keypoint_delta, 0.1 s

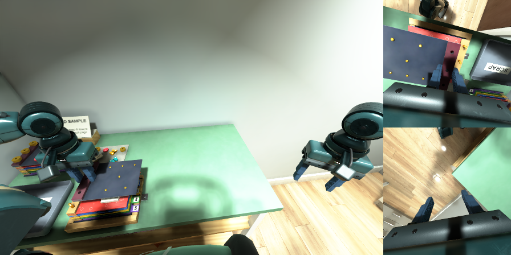R 345 371 233, 0 100 1, -90 0 44, 68. L -314 379 249, -1 100 0, -99 -1 -13, 25. Base. Camera 1309, 0 61 79, 100 0 0

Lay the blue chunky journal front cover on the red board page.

R500500500 L481503489513500502488500499 B500500500
